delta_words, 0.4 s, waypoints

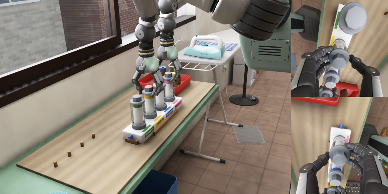R 77 438 1231, 0 100 -1, 95 0 -30, 47, tips 0 -32 144, 23 25 146, 0 33 147, -23 22 145. L -13 437 1076, 0 100 0, -95 0 30, 48, tips 0 32 144, 23 -24 146, 0 -33 147, -23 -24 146. Base. Camera 1424, -2 39 92, 100 6 0

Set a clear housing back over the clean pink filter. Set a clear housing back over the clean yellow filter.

R down 2 away 2 cw 49 close 14t500534486i500481494m500471492r500484495 L right 2 cw 49 close 14t500464485i500517495m500527493r500518494 B500500500
